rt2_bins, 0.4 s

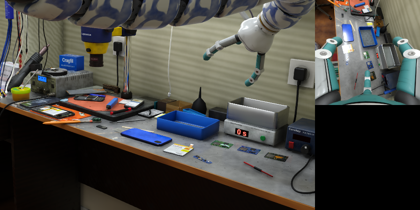R 823 -349 269, 32 70 -64, 85 -51 -12, 129, tips 0 -73 147, 63 36 147, -63 36 147. Camera -136 -843 421, 77 59 -26, 61 -79 4

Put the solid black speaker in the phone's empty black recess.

0 125 181 102 108 125 162 67 128 133 128 119 123 128 137 123 128
